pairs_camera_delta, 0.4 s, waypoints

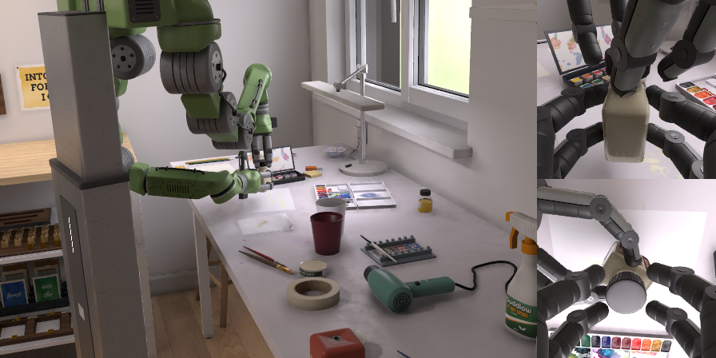R -20 -54 2110, 5 96 27, -11 -26 96, 33, tips 18 -25 147, 18 25 147, -18 25 147, -18 -24 146. L -23 -3 2112, 42 -10 90, 91 7 -42, 27, tips 19 21 146, 18 -22 146, -18 -23 146, -18 22 146. Base. Camera 649, -5 -96 -27

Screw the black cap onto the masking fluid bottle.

R: position x=+0 y=+0 z=-1 rotation rx=-2.4 ry=-45.2 rz=-12.8 grip=-2 thumb thumb_x=+0 thumb_y=+1 thumb_z=+0 index index_x=+0 index_y=-1 index_z=+0 middle middle_x=+0 middle_y=+0 middle_z=+0 ring ring_x=+0 ring_y=+1 ring_z=+0 | L: position x=+0 y=+0 z=+0 grip=-15 thumb thumb_x=+0 thumb_y=-32 thumb_z=-15 index index_x=+0 index_y=+45 index_z=-27 middle middle_x=+0 middle_y=+47 middle_z=-30 ring ring_x=+0 ring_y=-46 ring_z=-29 | base forward=+0 left=+0 turn_left=+0.0
